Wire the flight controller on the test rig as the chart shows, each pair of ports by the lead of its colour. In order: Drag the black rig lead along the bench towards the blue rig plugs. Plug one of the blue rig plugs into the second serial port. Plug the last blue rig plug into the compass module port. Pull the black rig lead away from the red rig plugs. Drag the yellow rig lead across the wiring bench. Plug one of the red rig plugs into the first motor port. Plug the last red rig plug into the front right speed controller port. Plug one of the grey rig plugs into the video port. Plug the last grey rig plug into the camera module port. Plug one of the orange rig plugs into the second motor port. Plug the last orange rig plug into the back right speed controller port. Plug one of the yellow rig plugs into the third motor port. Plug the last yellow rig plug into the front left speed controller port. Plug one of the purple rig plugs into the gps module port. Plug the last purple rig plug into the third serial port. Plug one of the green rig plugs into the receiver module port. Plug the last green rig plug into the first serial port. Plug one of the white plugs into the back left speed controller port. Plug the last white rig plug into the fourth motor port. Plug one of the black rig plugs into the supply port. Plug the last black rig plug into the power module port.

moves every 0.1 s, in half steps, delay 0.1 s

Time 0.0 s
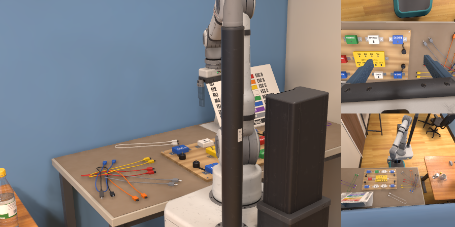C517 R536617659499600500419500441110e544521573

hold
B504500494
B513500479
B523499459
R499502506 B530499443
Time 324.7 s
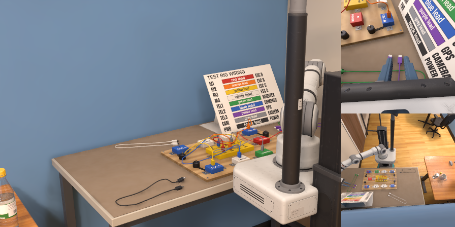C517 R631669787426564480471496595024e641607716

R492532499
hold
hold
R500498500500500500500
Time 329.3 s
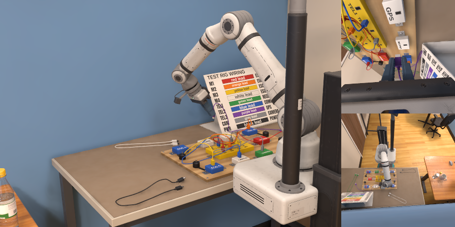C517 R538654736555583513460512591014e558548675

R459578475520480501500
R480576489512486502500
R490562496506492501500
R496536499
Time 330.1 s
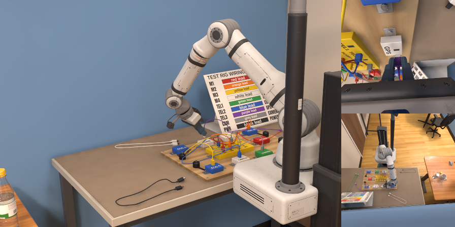C517 R530673731552579531448501586014e546555672

R494508489
R493512491
R496512497
R500512500
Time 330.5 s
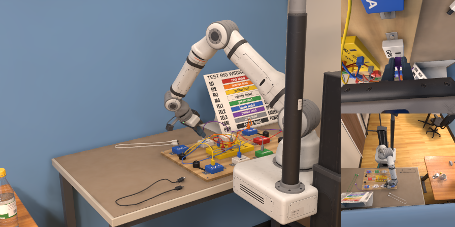C517 R529674729553579532447500585014e545556672

R500508498
R500506498
R500504500
R500506500500500500500
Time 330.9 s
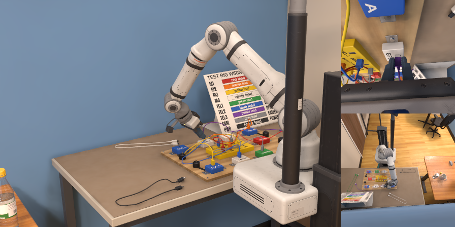C517 R529676729553579532447500585014e544557672

hold
hold
R500508500
R500514500
R500522500
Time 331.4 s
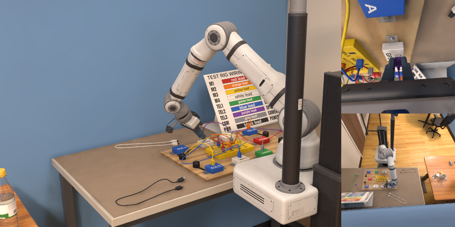C517 R529676729553578533447500585014e544557672

R500528500
R500530500
R500528500
R500520500
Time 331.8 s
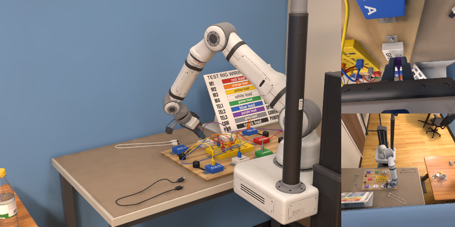C517 R529676729555577534447500585014e543558672

R500510500
R500508500
hold
hold
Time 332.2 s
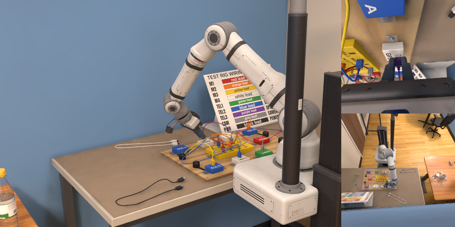C517 R529676729553578533447500585014e544557672

R500514500497502504500
R500522500
R500530500495502503500
R500536500
hold
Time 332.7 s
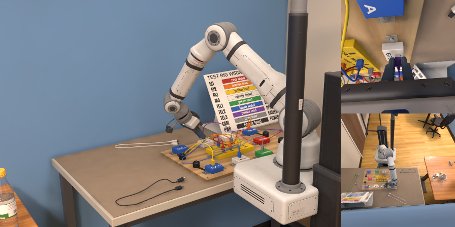C517 R529676729554578533448500585014e543558673

R500534500
R500522500495500507500
R502510500
R502506500
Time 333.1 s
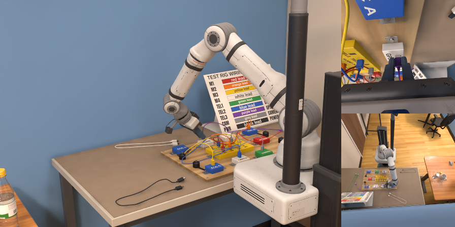C517 R529676729554578533448500585014e543558672

hold
hold
R500516500500500500500
R500524500
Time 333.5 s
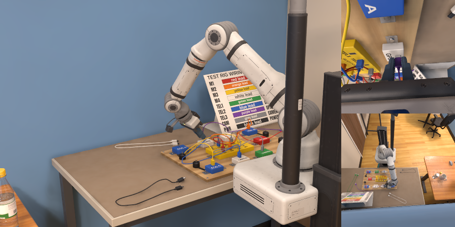C517 R529676729552579532448500585014e544557672

R500534500500500500500
R500542500
hold
R504538503
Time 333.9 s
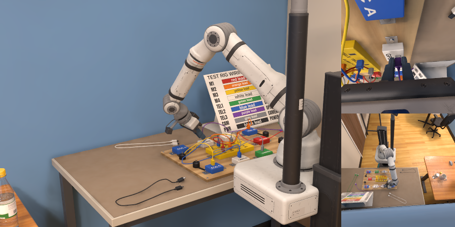C517 R529676729555577534448500585015e542559672

R506520503
R507504505
R508500503
hold
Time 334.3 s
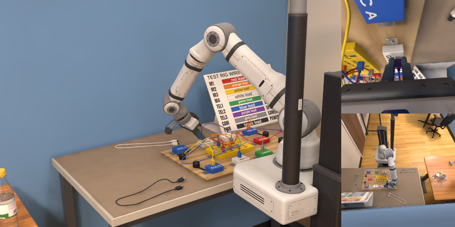C517 R528677729553578533448500585014e543558672

hold
hold
R500496500
R500494500498500502500
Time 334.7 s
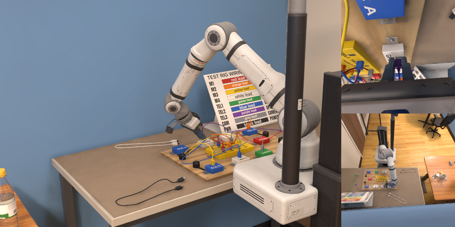C517 R529677729553579532448500585014e544558673

R502494500494500509500
R504498503489500518500
R506498503486500524500
R506498503486498522500
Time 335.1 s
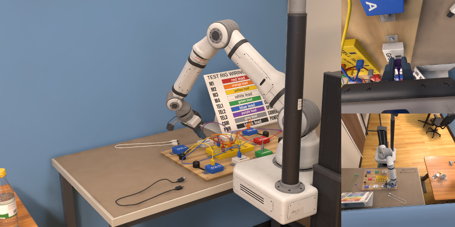C517 R529676729547583529448500585014e547555673

R502500500490500515500
R500502500
hold
hold
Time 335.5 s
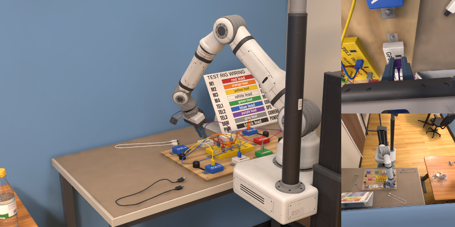C517 R530676730538590522448501585014e552552674

hold
R500504500500498502500
R502506502497498506500
R502506502
R504506503
